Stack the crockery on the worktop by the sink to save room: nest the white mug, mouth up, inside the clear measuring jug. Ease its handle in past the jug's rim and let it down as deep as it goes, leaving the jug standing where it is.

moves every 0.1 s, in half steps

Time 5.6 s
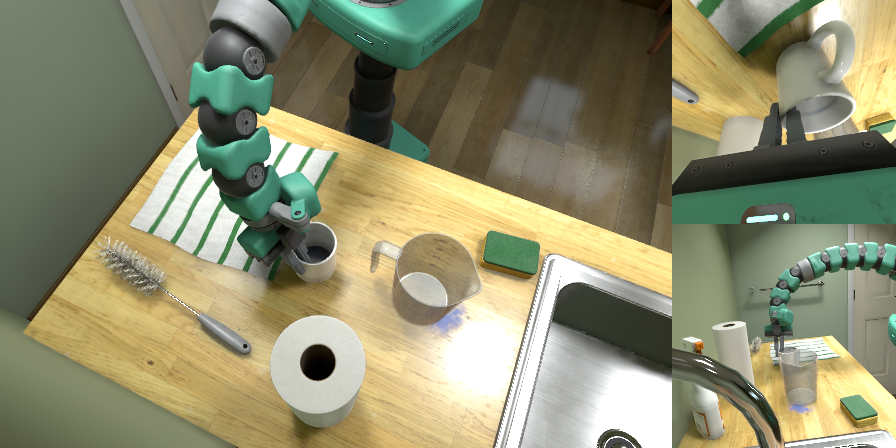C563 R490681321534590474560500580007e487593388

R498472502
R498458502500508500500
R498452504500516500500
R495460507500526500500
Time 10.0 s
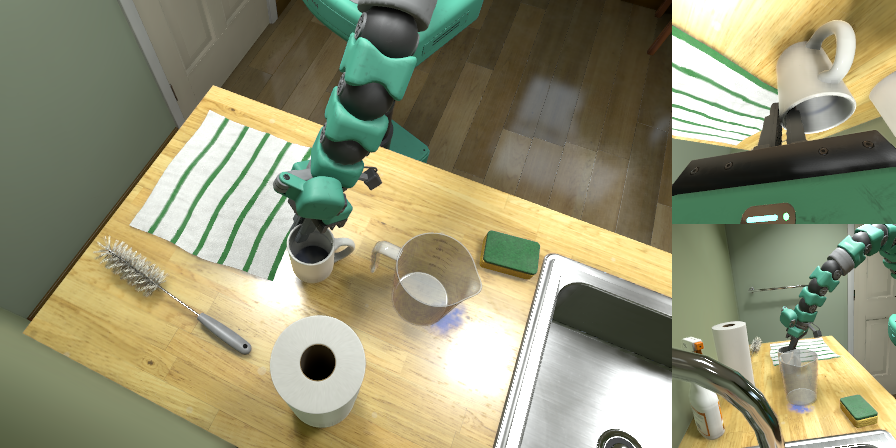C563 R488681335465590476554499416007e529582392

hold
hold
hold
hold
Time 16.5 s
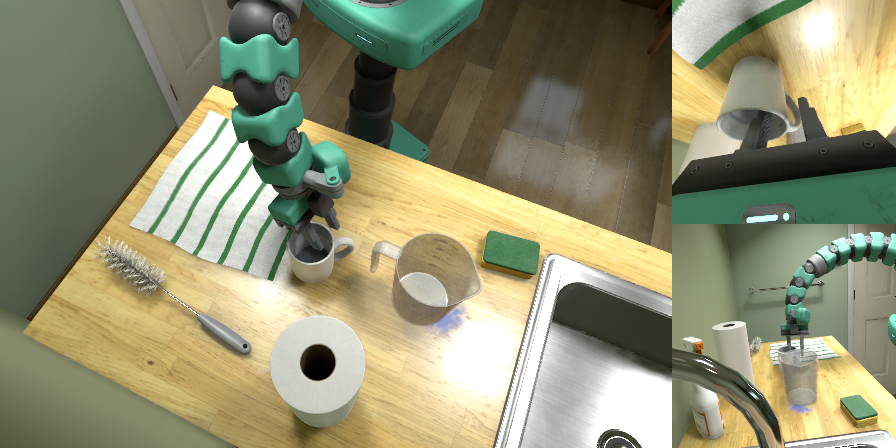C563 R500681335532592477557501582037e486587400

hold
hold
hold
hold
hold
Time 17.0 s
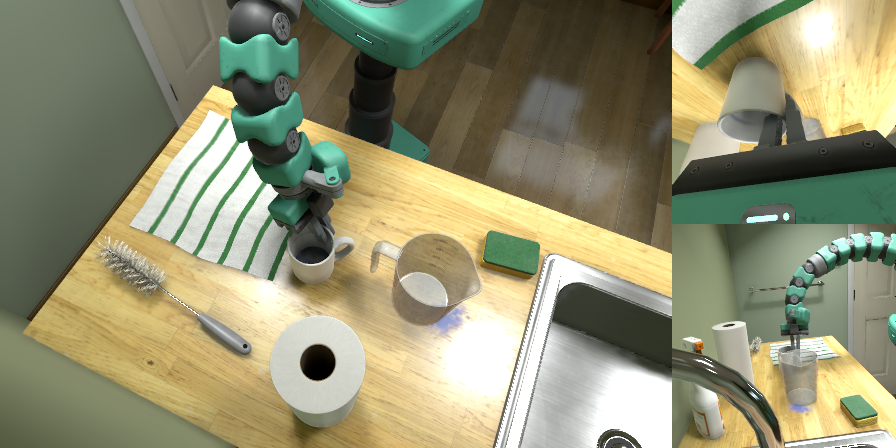C563 R500681335532592477557501582007e486587400

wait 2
R502488500
R502474500
R502450500500502500500
R502428500
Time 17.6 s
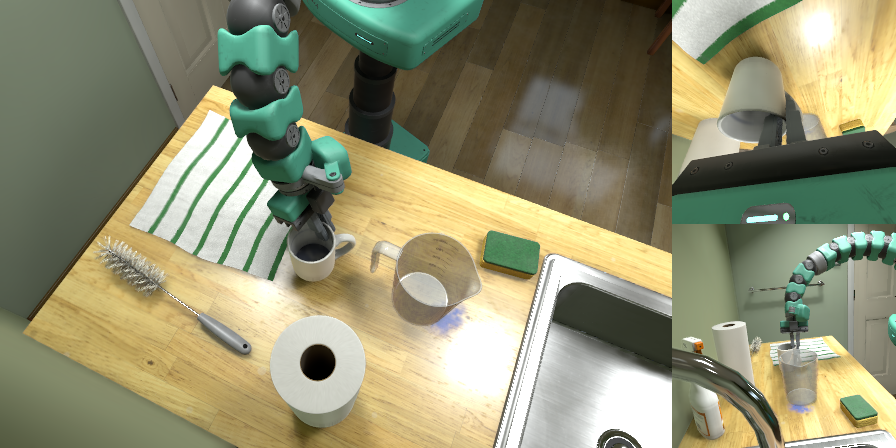C563 R500676334532592478558500582007e486583400

R508410497498508500500
R513402493498514500500
R523400490500522500500
R531404485500528500500
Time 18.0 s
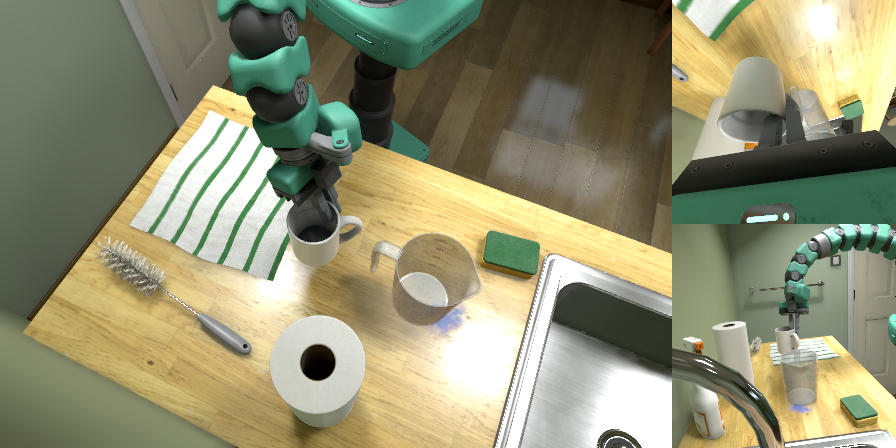C563 R503656333529592474566500575007e489569405

R541420482498532500500
R548436477498534498500
R558448475500534498500
R566458470500534500500
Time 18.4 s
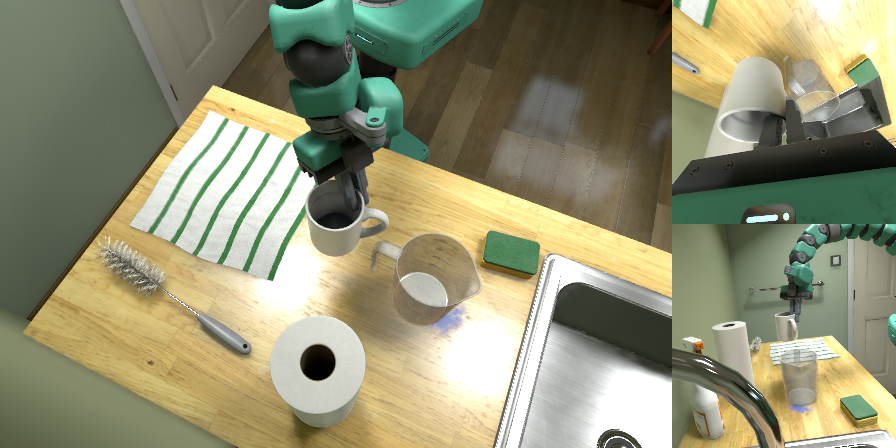C563 R513641328522592468583499556007e500559406

R577470465498534500500
R585480464498530500500
R591490465498524500500
R593498465498518500500
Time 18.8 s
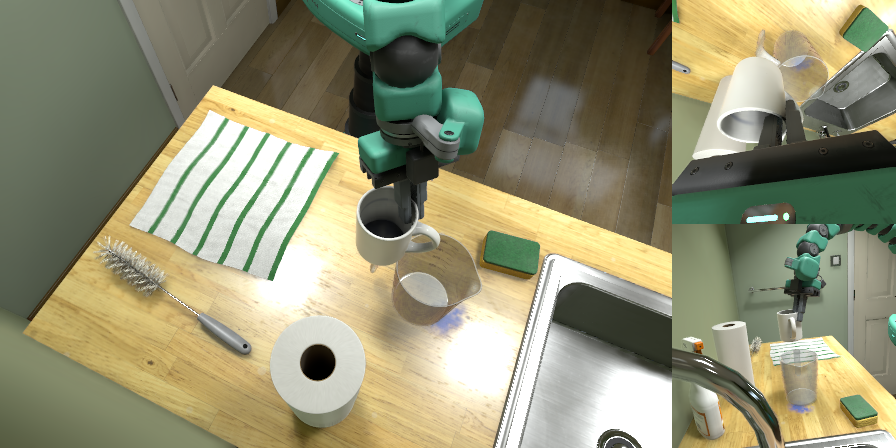C563 R532637320514592464594500535007e519555401

R584502470498510500500
R568504476498504500500
R545500484498502500500
R529498489
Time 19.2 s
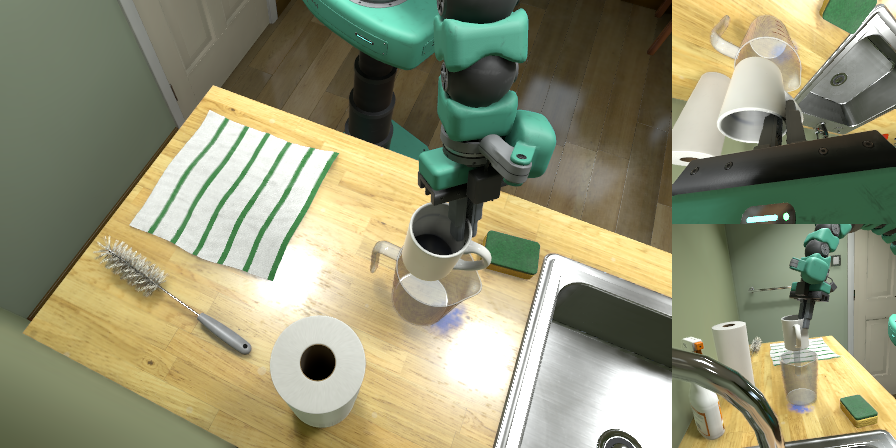C563 R547638315512592463595500530007e532557396

R514498495
hold
hold
hold
hold
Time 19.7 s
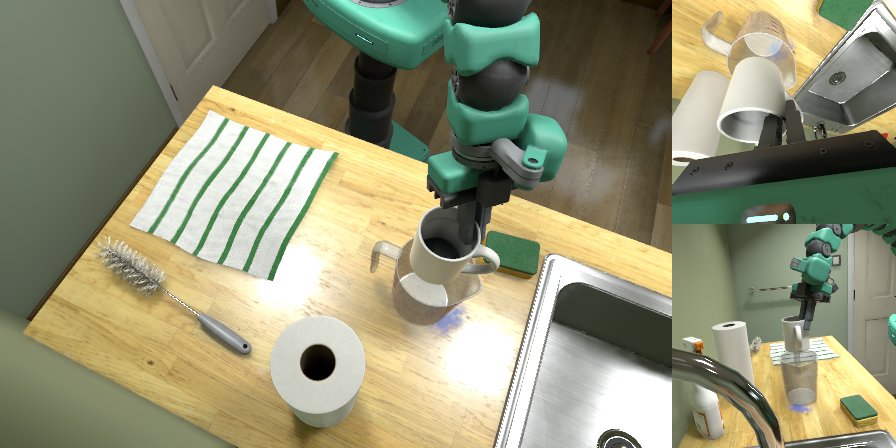C563 R549639314512592462595500530007e533558396

hold
R500506502
R498520502500502500500
R496538502500504502500
R496552504500504502500
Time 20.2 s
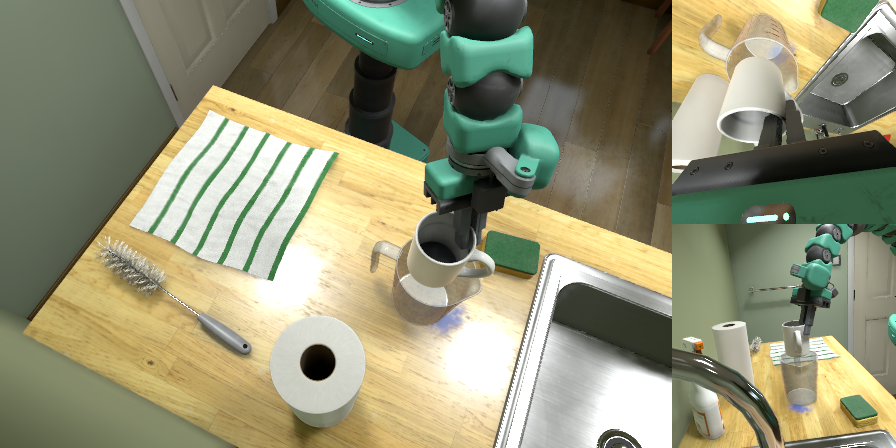C563 R549644314511592462596500529007e533560395

R497556508498504500500
R495554507498504496500
R495548507
R496542502498502498500
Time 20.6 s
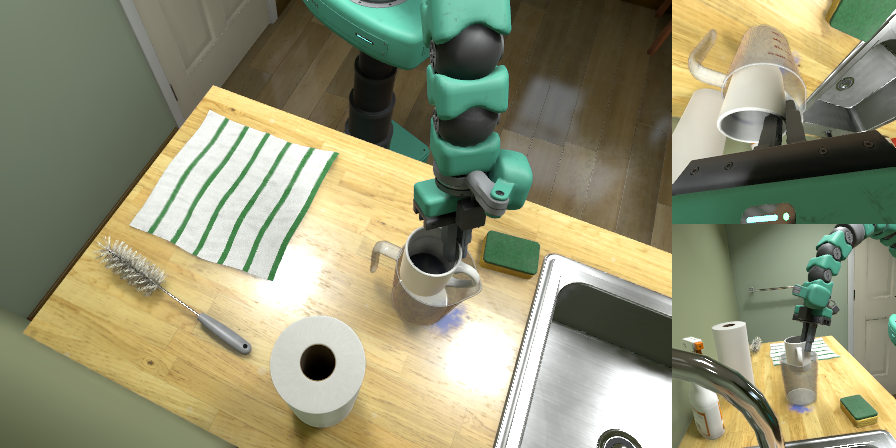C563 R547657315512591461596499526007e532566392

R498534504
R498528504
R498524502
R498520502
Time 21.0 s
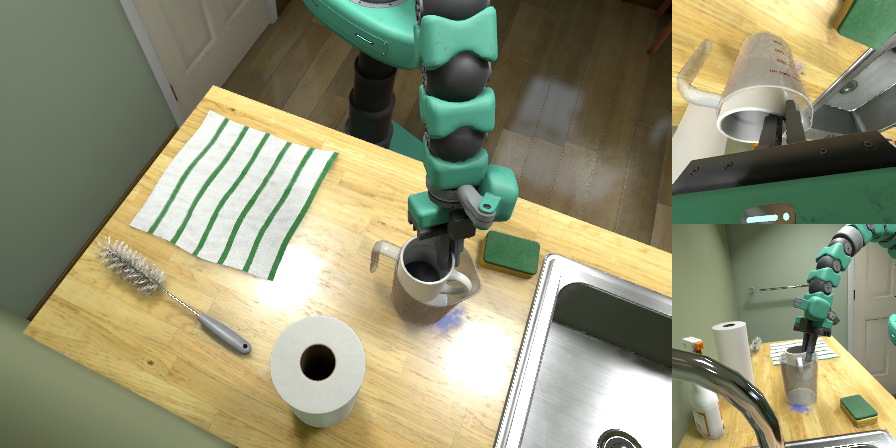C563 R547665315512591461597498526007e531570391

R500518502
R500514502
R500506502
hold
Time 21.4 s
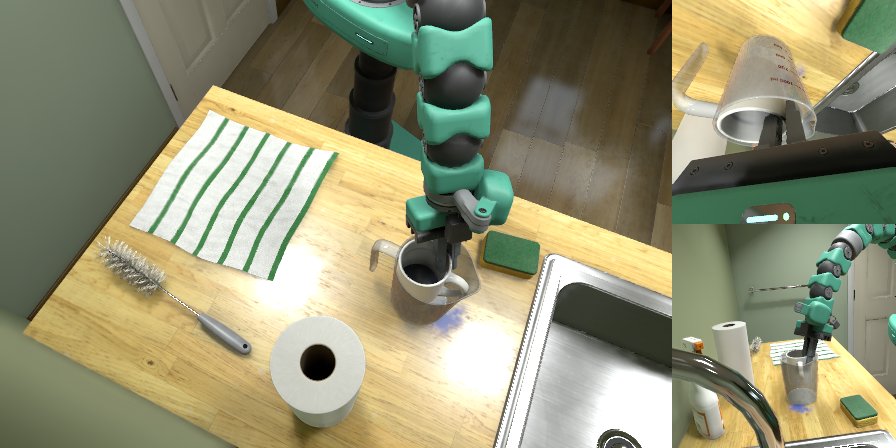C563 R547668316512591460597499526007e531572390

hold
hold
R500506502502500500510
hold
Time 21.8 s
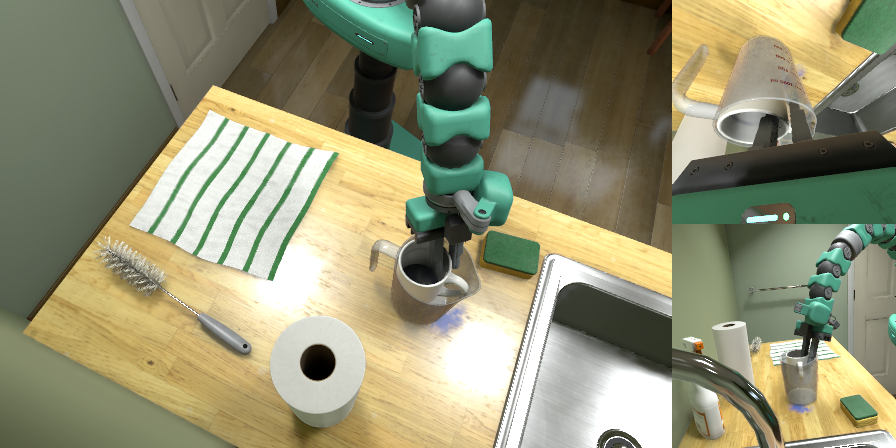C563 R547668316512591461597498526017e531572390

hold
R502498500
R500492502
R499480508
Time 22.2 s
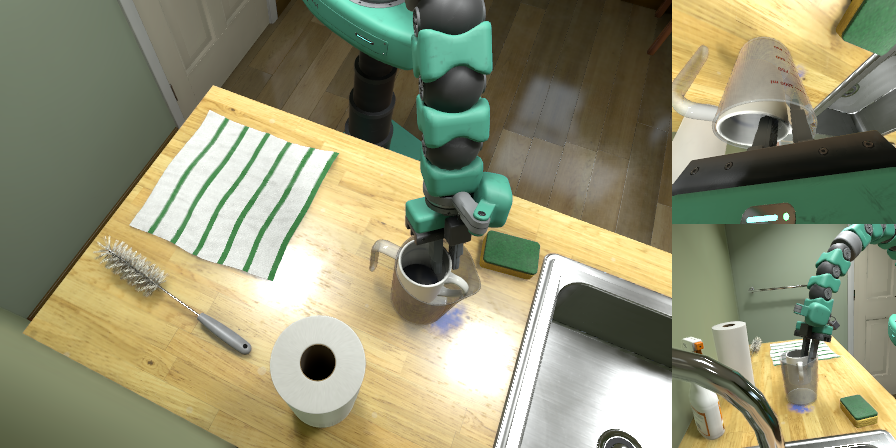C563 R547668316512591461597498526017e531572390

R495462516
R494446523e485464532
R493432529
R493422537
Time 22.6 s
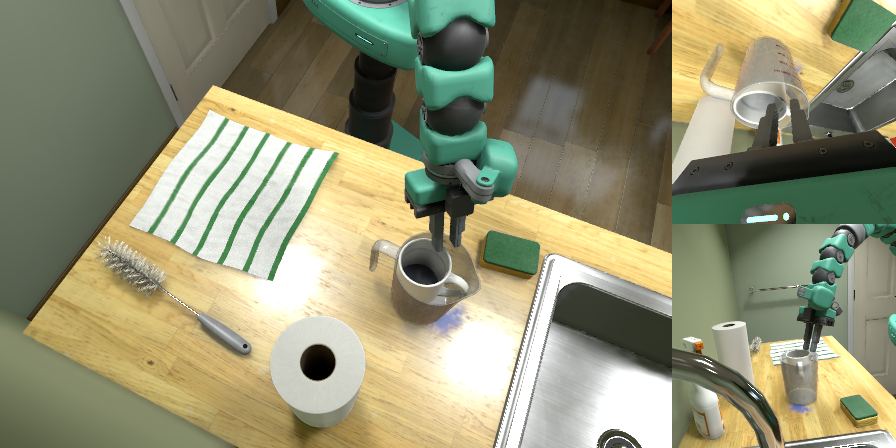C563 R545655321512591461597498526017e529564396

R492420543
R491424551
R494442547502500500540
R495462535502500500540
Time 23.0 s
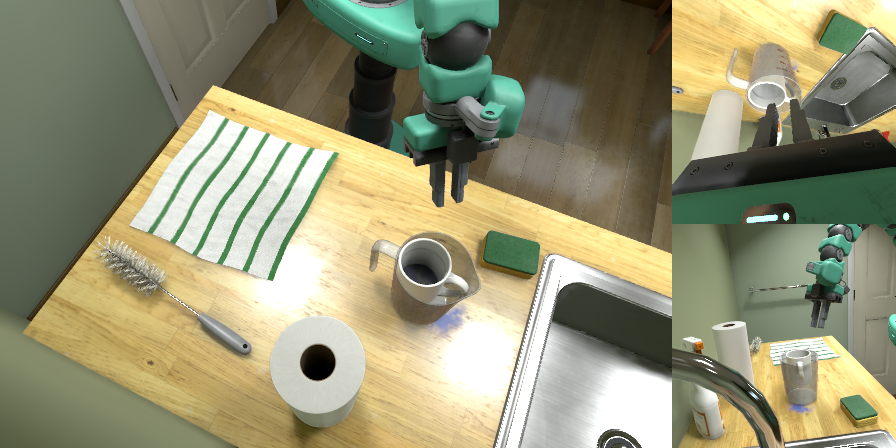C563 R543641331512591460597498526023e526552408

R498484518502500502540
R499492508500500500540
R500496502500500500540
R500498502502500500531
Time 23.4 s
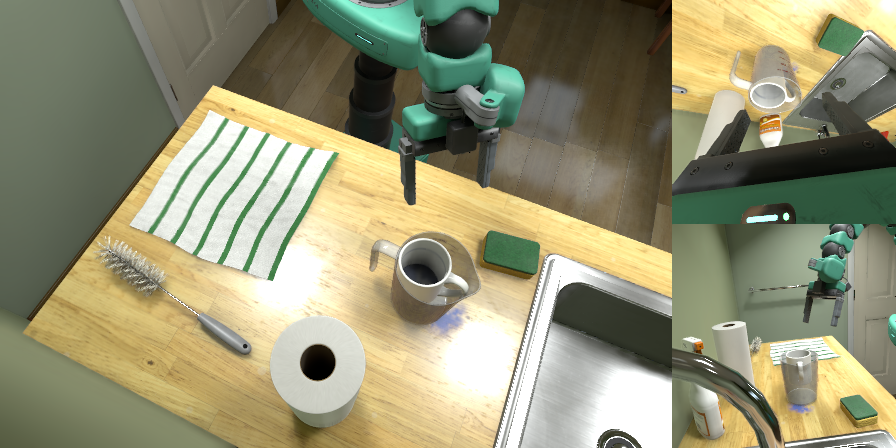C563 R543640332512591460597498526109e526550411

hold
hold
hold
hold
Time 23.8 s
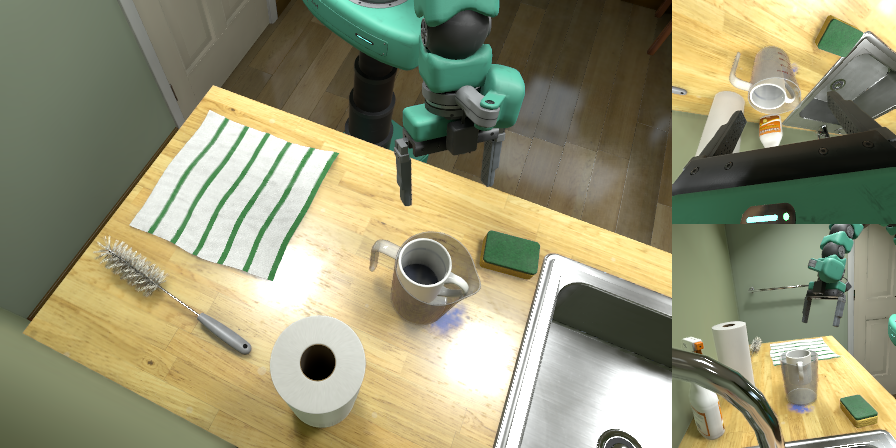C563 R543640333512591461597498526109e525550410

R500498500
hold
hold
hold
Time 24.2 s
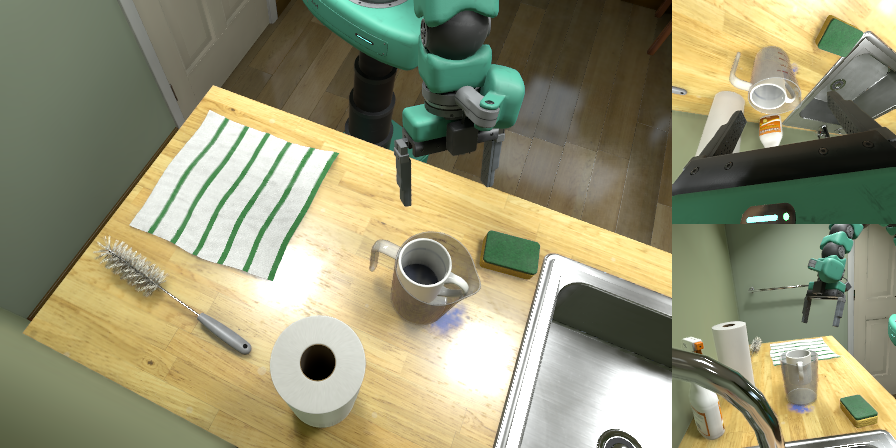C563 R543640332512591461597498526109e525550410

done
